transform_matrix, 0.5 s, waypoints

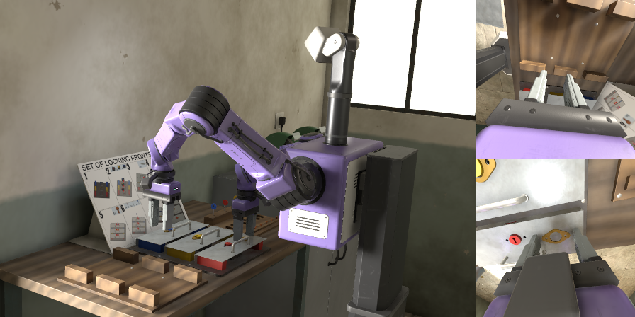R 374 -119 49, 0 0 -100, -3 -100 0, 67. L 450 240 158, 0 0 -100, 100 -5 0, 36. Base. Camera -502 1572 667, 47 -86 -19, -87 -48 6
right matrix: 0.999 -0.035 -0.001 0.374 -0.035 -0.999 0.000 -0.119 -0.001 0.000 -1.000 0.049; gripper: 0.067
left matrix: 0.045 0.999 0.002 0.450 0.999 -0.045 -0.001 0.240 -0.001 0.002 -1.000 0.158; gripper: 0.036
base: 0.000 0.000 0.000

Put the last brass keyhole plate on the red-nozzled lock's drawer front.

right matrix: 0.999 -0.052 -0.001 0.374 -0.052 -0.999 0.000 -0.119 -0.001 0.000 -1.000 0.045
left matrix: 0.038 0.999 -0.001 0.450 0.999 -0.038 0.004 0.240 0.004 -0.002 -1.000 0.158
base: 0.000 0.000 -0.001
